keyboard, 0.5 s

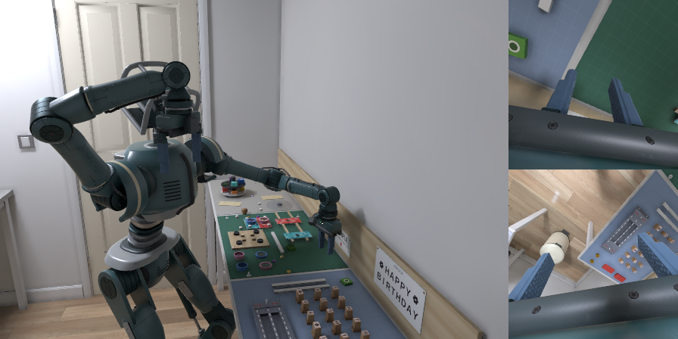R -178 238 895, 0 100 0, 48 0 88, 110. L 267 671 1278, 0 100 1, -45 -1 89, 43. Base. Camera 1551, 0 27 96, 100 0 0

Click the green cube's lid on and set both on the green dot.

B 17 -35 -6.5
